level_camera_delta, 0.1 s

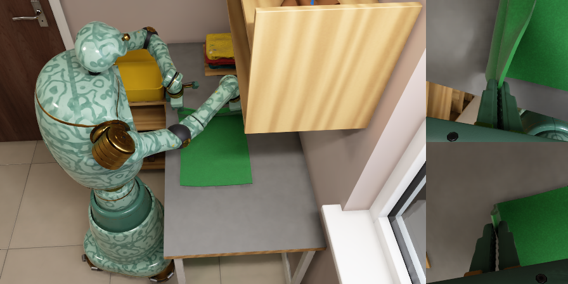R 110 1278 1215, 22 91 36, 5 36 -93, 6. L -141 1277 1205, 9 98 20, 5 19 -98, 3. Base. Camera 2193, 0 78 62, 100 0 0

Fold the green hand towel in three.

R505522472493500499501 L505521472497500499497 B500500500
